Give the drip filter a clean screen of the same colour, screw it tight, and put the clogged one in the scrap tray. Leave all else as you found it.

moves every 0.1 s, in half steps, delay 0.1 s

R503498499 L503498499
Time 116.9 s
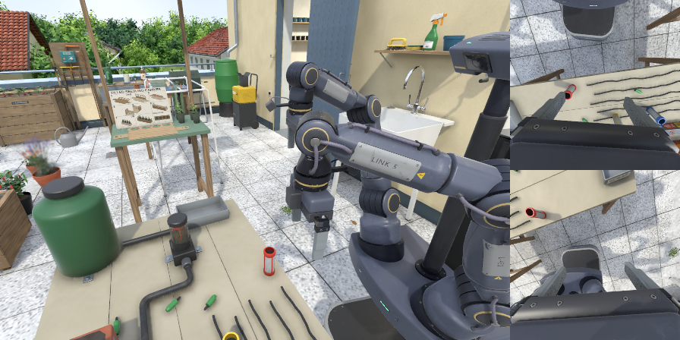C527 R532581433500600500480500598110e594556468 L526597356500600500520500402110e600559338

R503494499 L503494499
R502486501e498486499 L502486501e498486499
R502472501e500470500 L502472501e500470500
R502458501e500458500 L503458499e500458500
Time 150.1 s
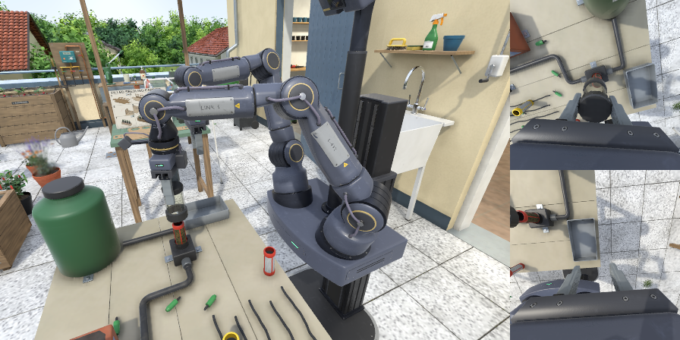C527 R450586447501600500458500591054e508521499 L448589387500600500497500600051e525532401

R494530396 L551490411
R496532393 L554496408
R495532395 L554498409
R495532395 L553498411
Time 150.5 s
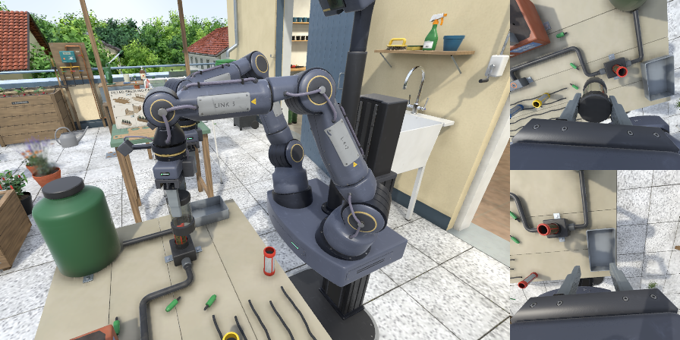C527 R449593424501600501458500591054e496523485 L458588368500600500497500600051e533526394

R494532396 L553498411
R494536396 L554498409
R494542401 L554498408
R495544410 L552498409
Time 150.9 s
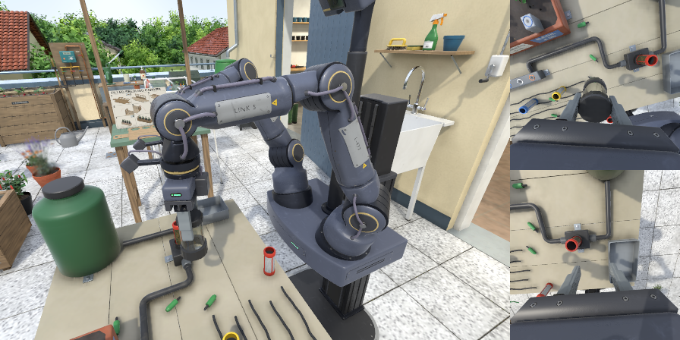C527 R447600403501600501458500591054e487529468 L469588349500600500497500600051e538523385

R496540429 L552498409
R497530454 L551498411
R498516478 L552498413
R500506494 L547498420
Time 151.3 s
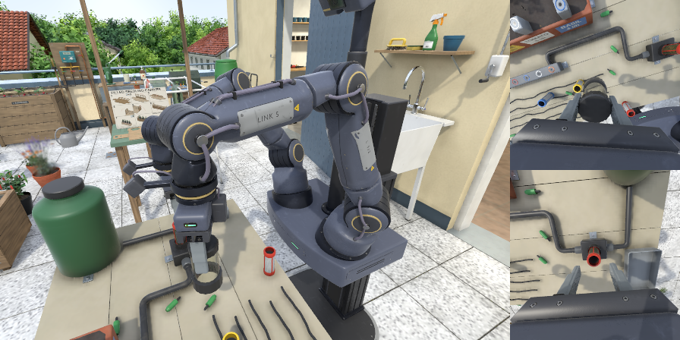C527 R446607391501600501458500591054e483534459 L479588329500600500497500600051e541523377

L539498436
L527498455
R501498503 L515498478
hold
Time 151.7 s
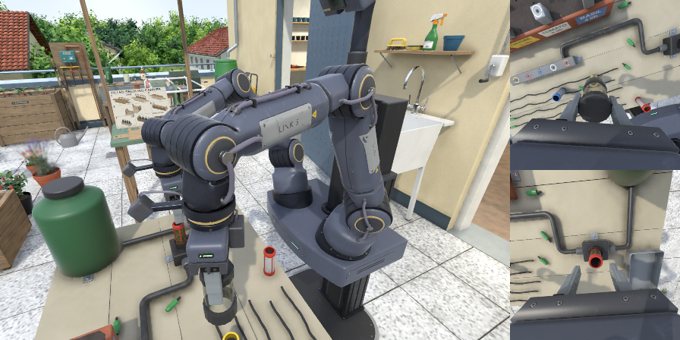C527 R446608391500600500458500591054e483534459 L485588319500600500497500600051e542523372

hold
hold
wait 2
R501498503 L500498504
R500498504
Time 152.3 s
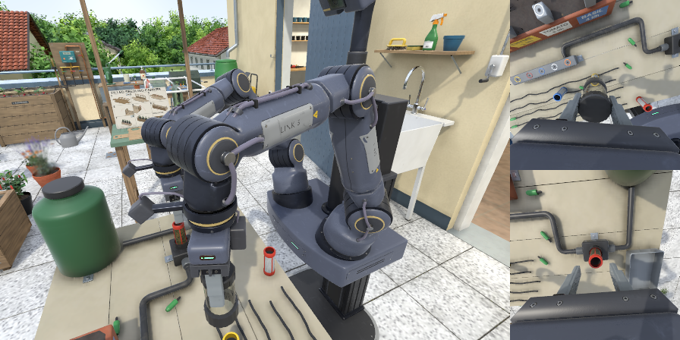C527 R446607391500600500458500591054e483534459 L485588319500600500497500600051e542523373

hold
L501498503
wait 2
R501520503
R499544502
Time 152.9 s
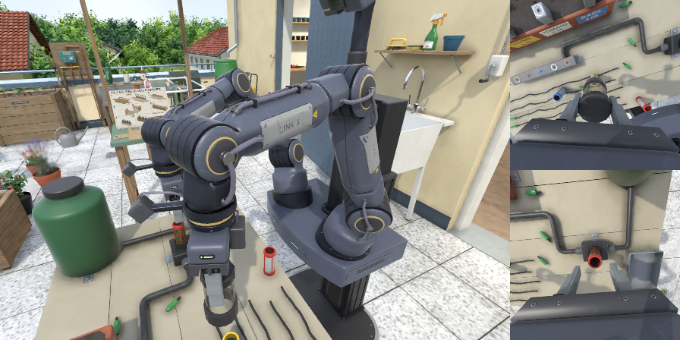C527 R446608392500600500458500591054e483534459 L485588319500600500497500600051e542523373

R499560502
R499558502
R499548502
R501536503
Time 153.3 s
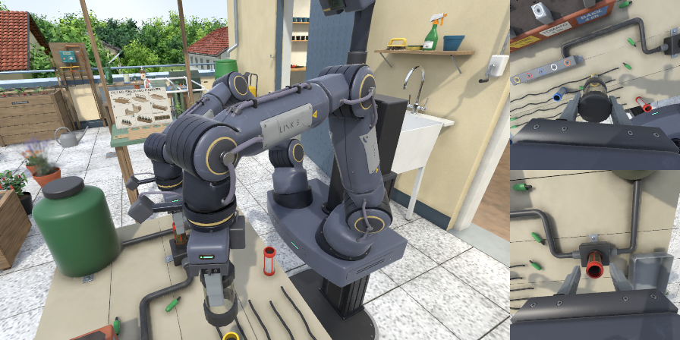C527 R445620392500600500458500591054e481536457 L485588319500600500497500600051e542523373

R502518501
hold
R502500501
R501498503499500502474
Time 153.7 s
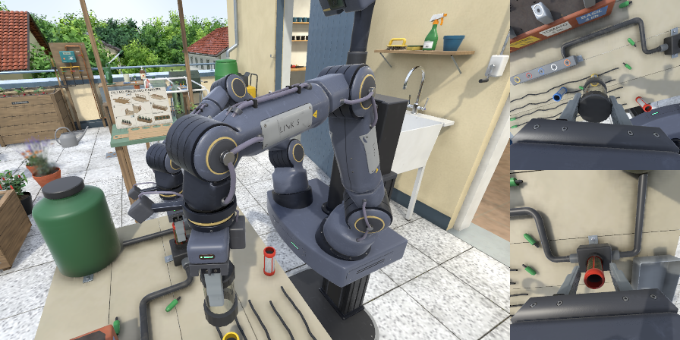C527 R445624392500600500458500591054e480537456 L485588319500600500497500600051e542523373

hold
hold
hold
hold
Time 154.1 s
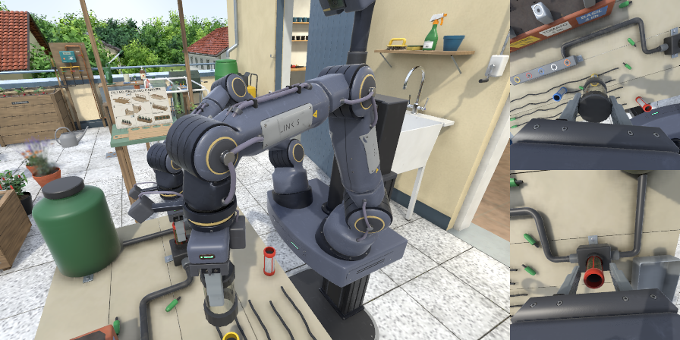C527 R445624392500600500458500591045e480537456 L485588319500600500497500600051e542523373

hold
hold
hold
R502480501
R503458503
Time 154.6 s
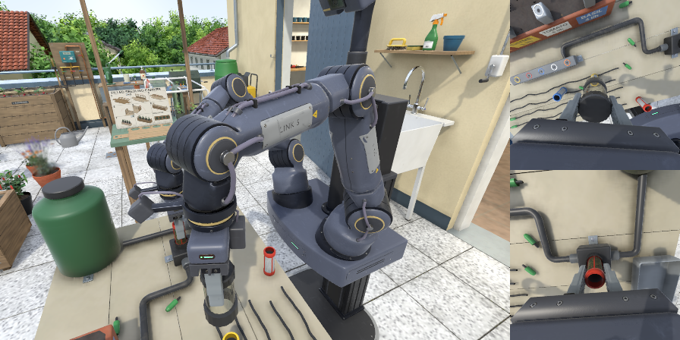C527 R445623392500600500458500591032e481536457 L485588319500600500497500600051e542523373

R505438519
R508434540
R510456566 L501498503
R513486591
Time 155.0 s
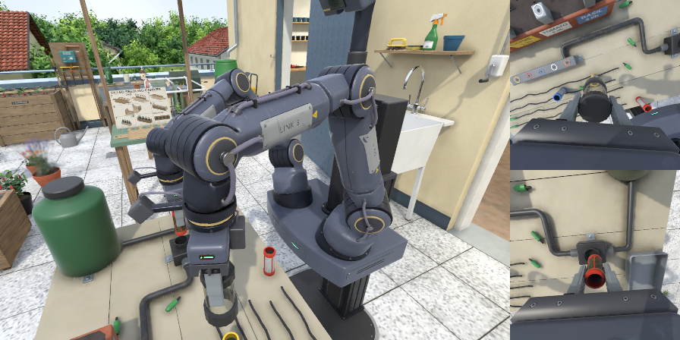C527 R446611397499600500457500591032e485531465 L485588319500600500497500600051e542523373

R515504603
R517506604
R517506604
R516508601
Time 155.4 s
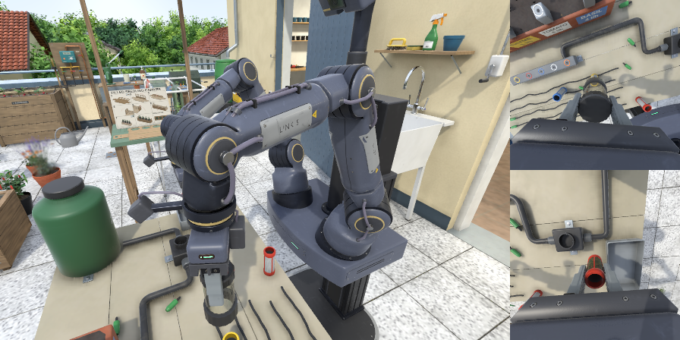C527 R449612418499600500458500591032e492525481 L485588319500600500497500600051e542523373

R514518594
R514528583
R511536554
R505536526
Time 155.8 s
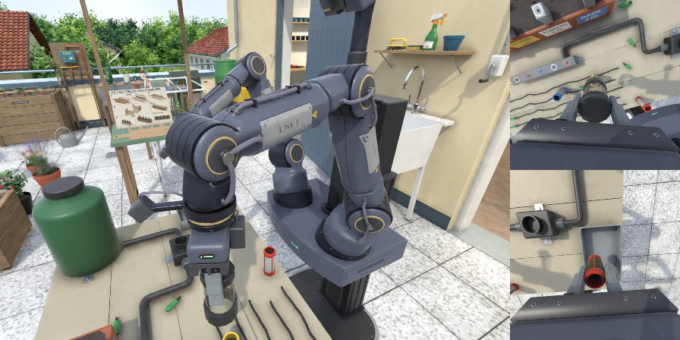C527 R452617436500600500458500591032e497523491 L485588319500600500497500600051e542524373

R501524507
hold
hold
hold
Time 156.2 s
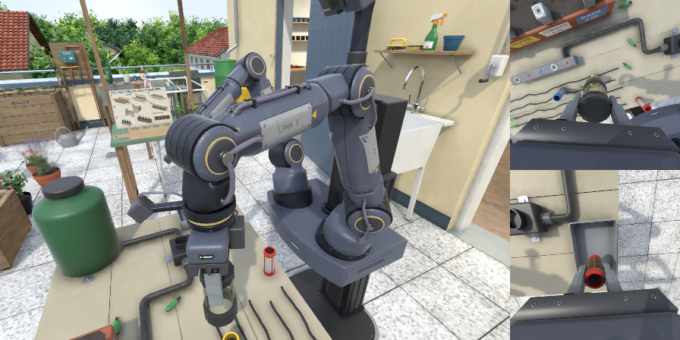C527 R452621438500600500458500591032e497523490 L485588319500600500497500600051e542523373

hold
hold
hold
R501498498
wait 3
R501520503
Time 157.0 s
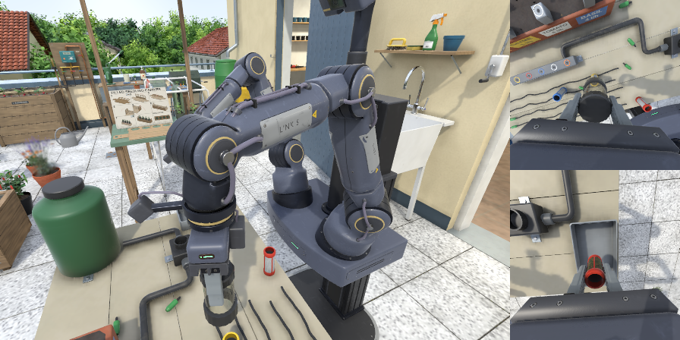C527 R452621438500600500458500591032e496523490 L485588319500600500497500600051e542523373

R501540503
R502548501
R502542501
R502532501
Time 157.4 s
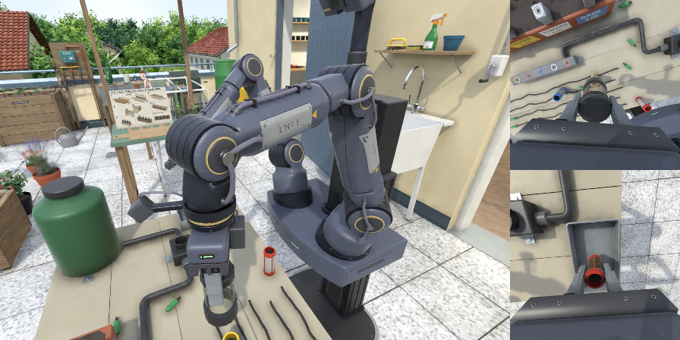C527 R452629438500600500457500591032e492525487 L485588319500600500497500600051e542523373

R502520501500500500522
R502508501
hold
hold
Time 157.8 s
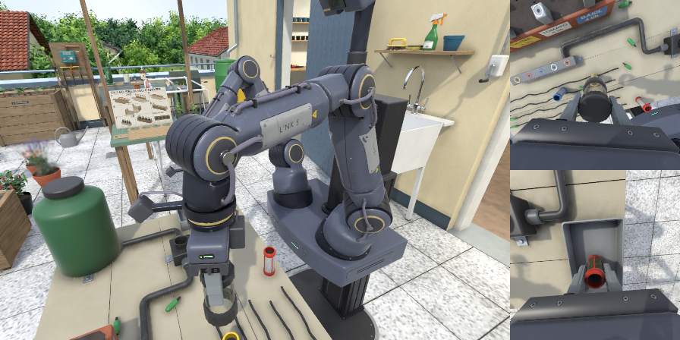C527 R452633438500600500458500591032e491526486 L485588319500600500497500600051e542523373

hold
hold
hold
hold
R502476501
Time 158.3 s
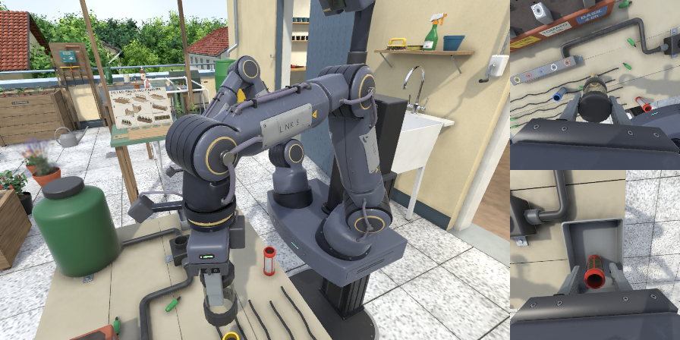C527 R452633438500600500458500591054e491526486 L485588319500600500497500600051e542523373

R502450501
R505422498
R513408490
R532420468
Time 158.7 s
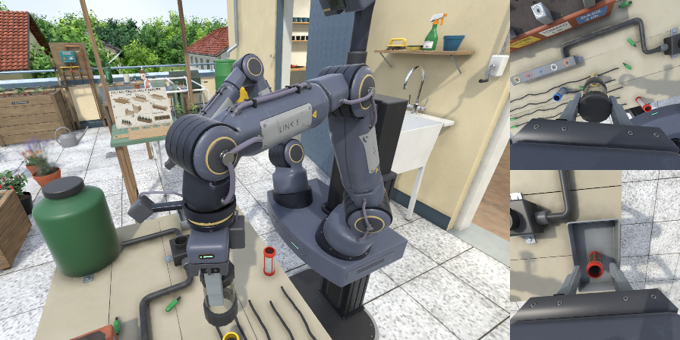C527 R453621437500600500458500591054e498523490 L485588319500600500497500600051e542523373

R555448442
R568474426
R576486418
R579492415
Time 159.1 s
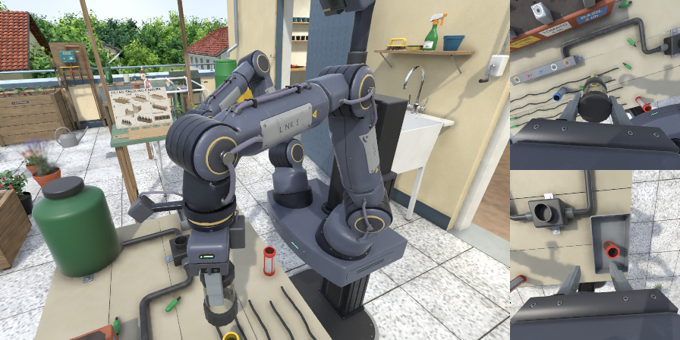C527 R464611425500600500458500591054e500522486 L485588319500600500497500600051e542524373

R578492417
R575494420
R578494417
R576494418e493506441
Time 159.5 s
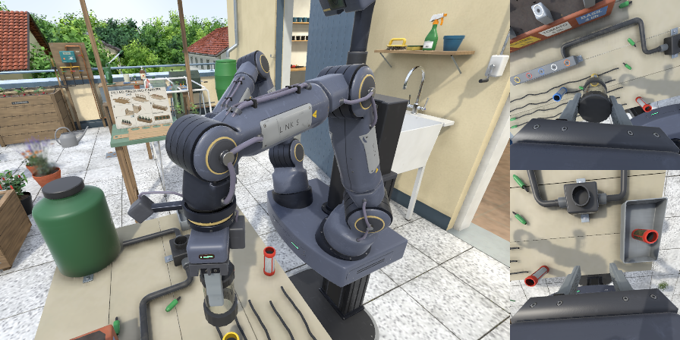C527 R480610407500600501458499591054e499522475 L485588319500600500497500600051e542523373

R578492417
R575494420
R578500419498500499500
R572518423
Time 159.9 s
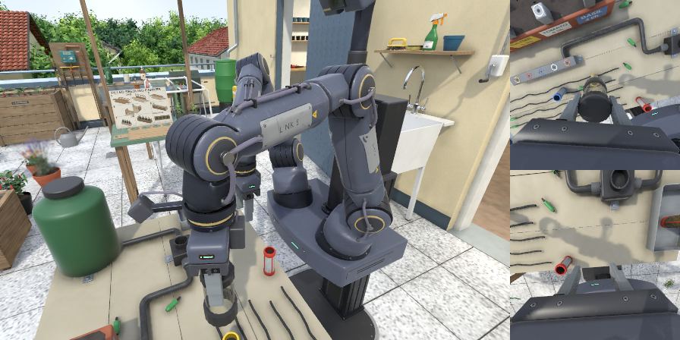C527 R496609389500600501458499591054e500524461 L485588319500600500497500600051e542523373

R562534432
R545540451
R529536471
R513522488
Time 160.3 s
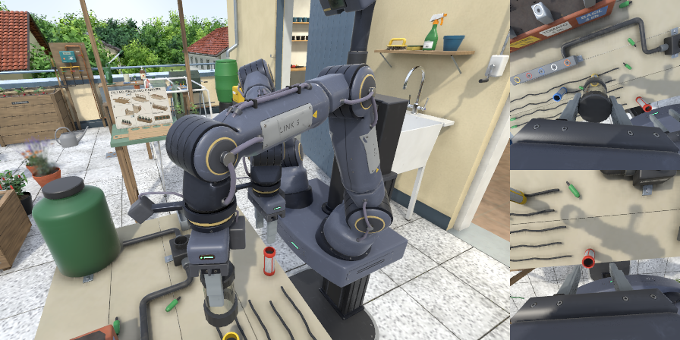C527 R507615376500600500458500591054e502528448 L485588319500600500497500600051e542523373

hold
R501500503
hold
hold
hold
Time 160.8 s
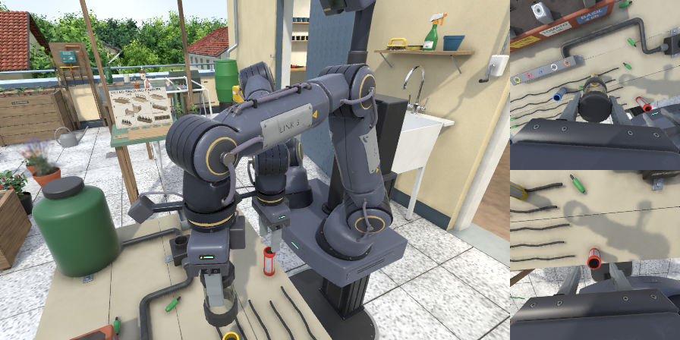C527 R508618375500600500458500591054e502528447 L485588319500600500497500600051e542523373

hold
hold
R500498504
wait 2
R501500503
hold
R501502503
R502520501
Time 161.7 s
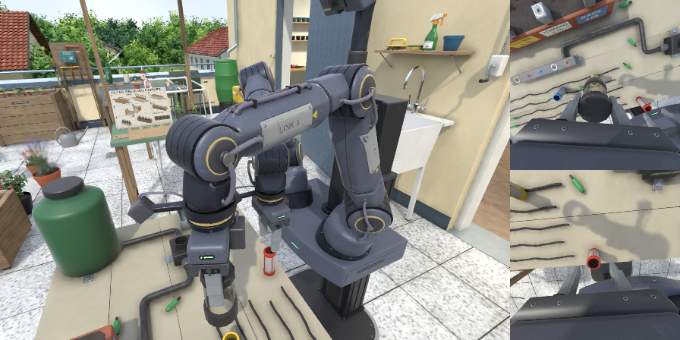C527 R508618375500600500458500591054e502528447 L485588319500600500497500600051e542523373

R503542499
R503556499
R502558501
R501550503
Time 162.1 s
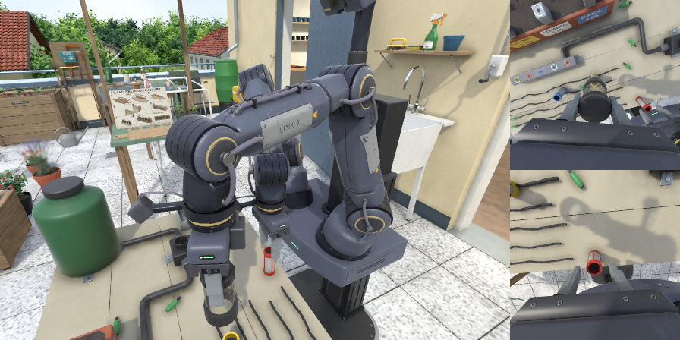C527 R508627375500600500458500591054e501531443 L485588319500600500497500600051e542523373

R501538503
R501520503
hold
hold
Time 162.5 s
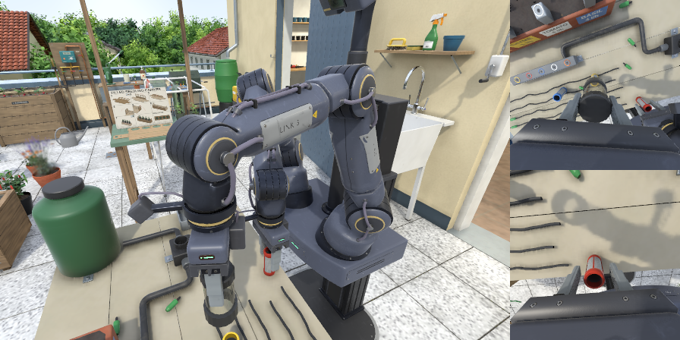C527 R508634375500600500458500591054e501532440 L485588319500600500497500600051e542523373

R501498503500500500474
hold
hold
hold
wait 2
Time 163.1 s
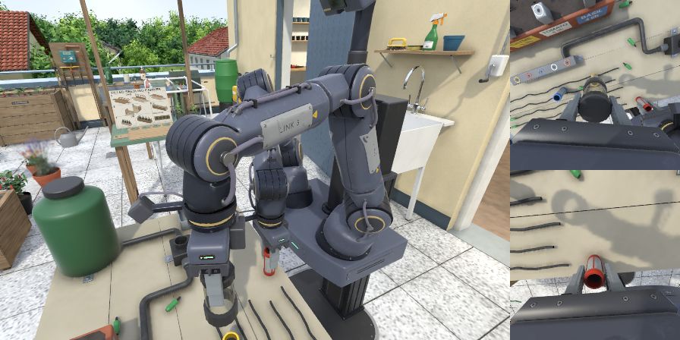C527 R508634375500600500458500591032e501532440 L485588319500600500497500600051e542523373

hold
hold
R501478503
R501452503
R499424502
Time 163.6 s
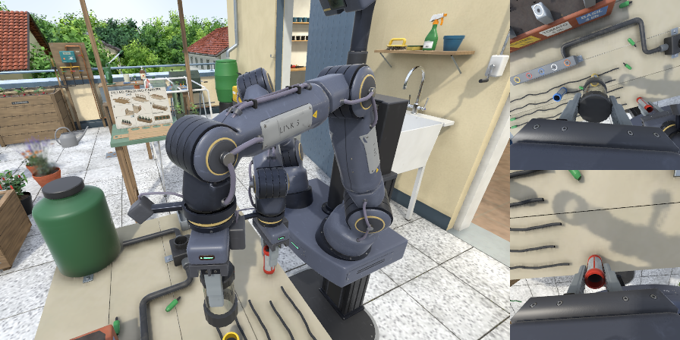C527 R508629375500600500458500591032e501531442 L485588319500600500497500600051e542523373

R491412505
R461424512
R426454522
R403476528
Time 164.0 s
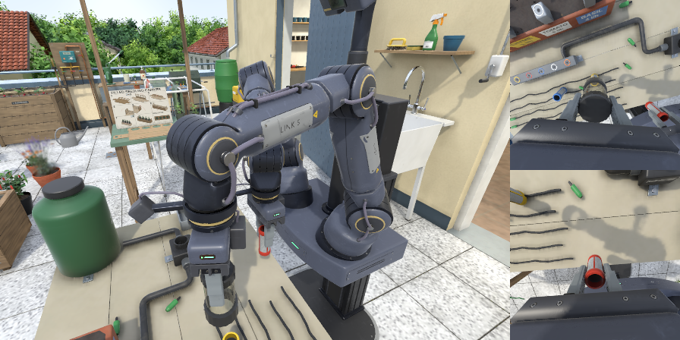C527 R500614377500600500458500591032e500527450 L485588319500600500497500600051e542523373

R398488528e458506529
R393494530
R396494529
R396494529
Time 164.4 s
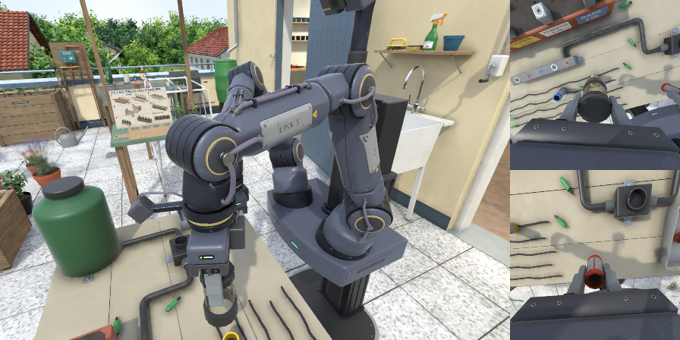C527 R478613383500600500458500591032e492529456 L485588319500600500497500600051e542523373

R398494528
R396494529
R400494529
R410504526
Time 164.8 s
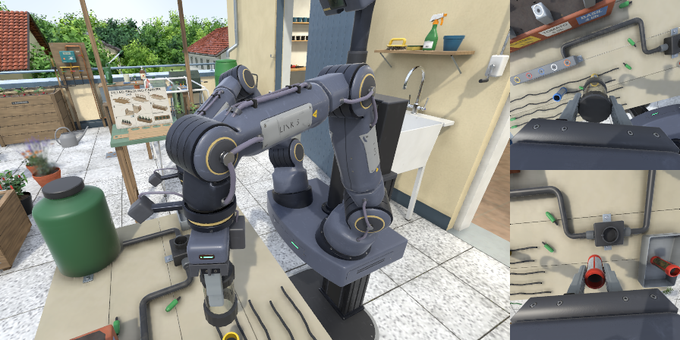C527 R456612389501600500458500591032e485532459 L485588319500600500497500600051e542523373

R425514522
R454524514
R483528506
R497520503
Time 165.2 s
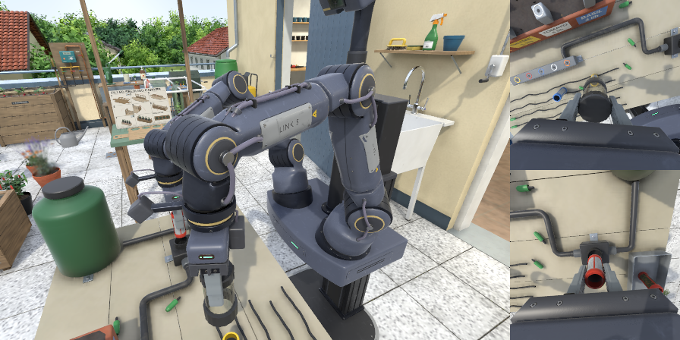C527 R445616392500600500458500591032e480535459 L485588319500600500497500600051e542523373

hold
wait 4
R504498500
hold
hold
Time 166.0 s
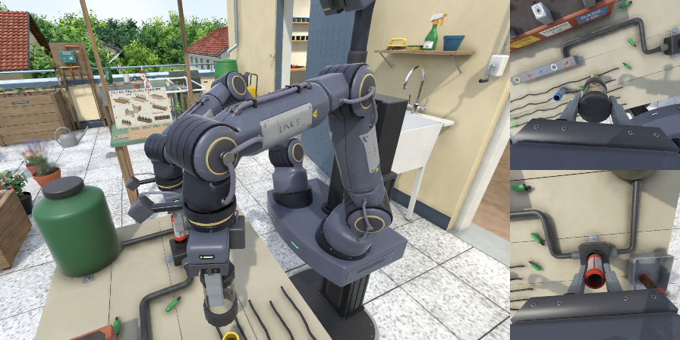C527 R445617392500600500458500591032e480536458 L485588319500600500497500600051e542523373

hold
hold
R499504502
R499508502
R499510504
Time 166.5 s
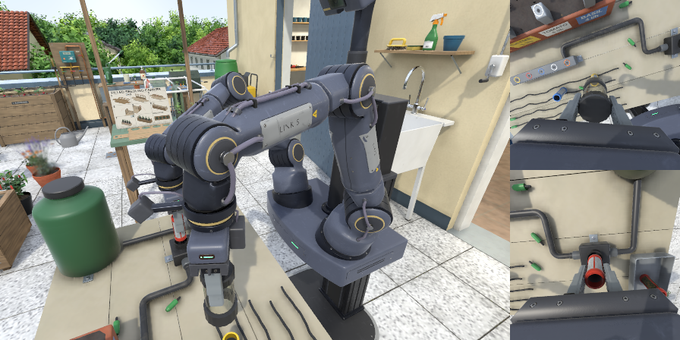C527 R445618392500600500458500591032e480536458 L485588319500600500497500600051e542523373

R501510503
R501510503
R501510503
R501510503
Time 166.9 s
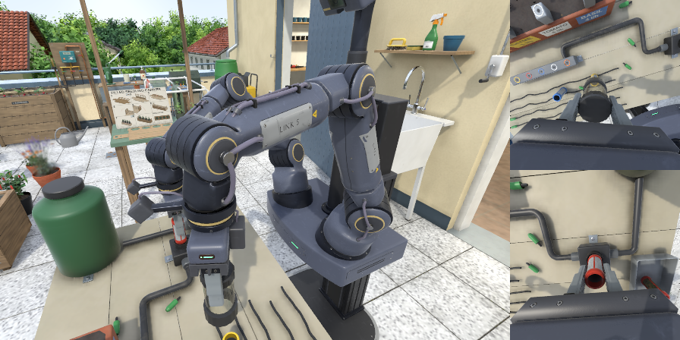C527 R445621392500600500458500591032e479536458 L485588319500600500497500600051e542523373

R501512503
R502510501
R502510501
R502508501
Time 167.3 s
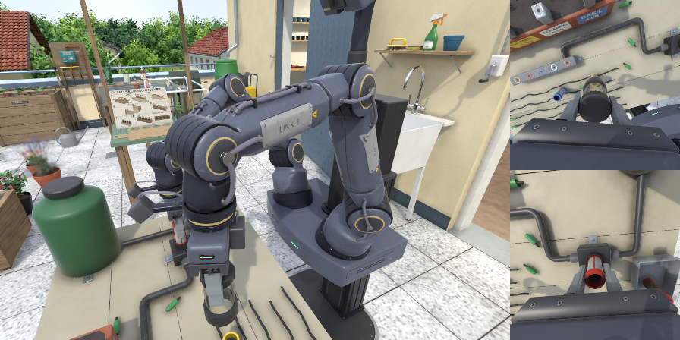C527 R445623392500600500458500591032e479537457 L485588319500600500497500600051e542523373

hold
hold
R501500503500500500522
hold
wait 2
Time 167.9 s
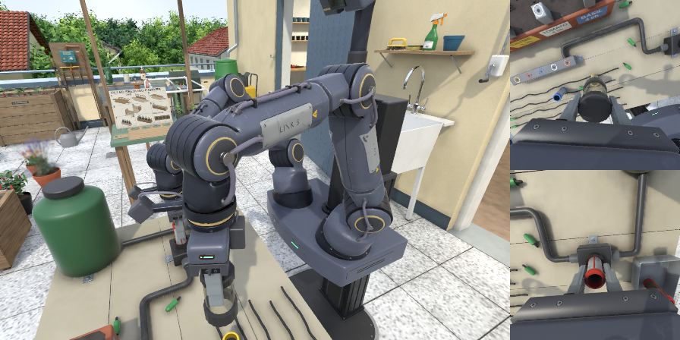C527 R445624392500600500458500591032e479537457 L485588319500600500497500600051e542523373

hold
hold
hold
hold
R502476501 L492498520
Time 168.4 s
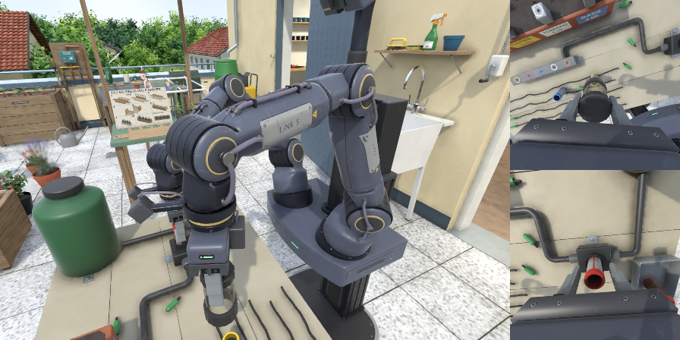C527 R445624392500600500458500591054e479537457 L485588319500600500497500600051e542523373

R501448503 L479498541
R502420505 L466496568
R502406516 L456496584
R507418548 L449498594
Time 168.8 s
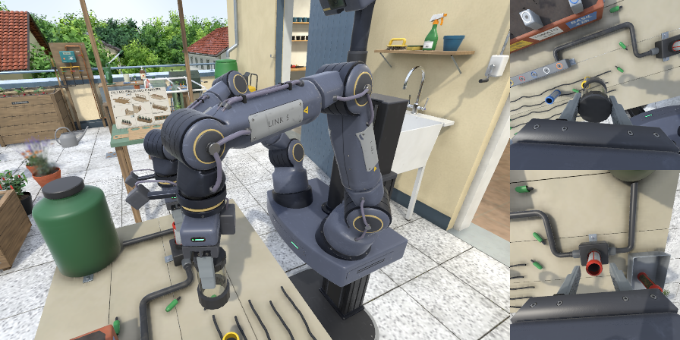C527 R445610393500600500458500591054e482534460 L478588331500600500497500600051e541522378

R510444584 L449500596
R511468608 L450498598
R512480610 L451496597
R512484610 L449498594
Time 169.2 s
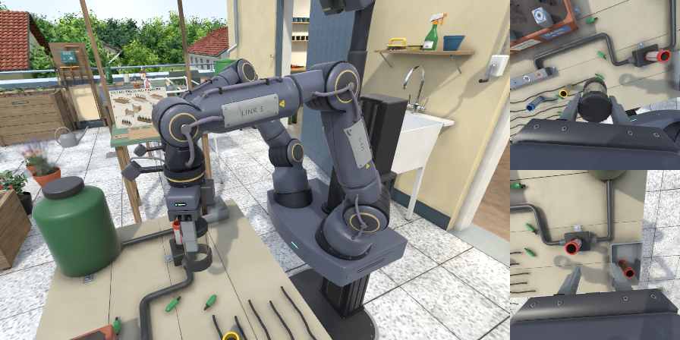C527 R447601413500600500458500591054e490526477 L467588351500600499497501600051e537523386

R512486610 L449498594
R513486613 L449498594
R514484611 L452498593
R514484611 L451498597
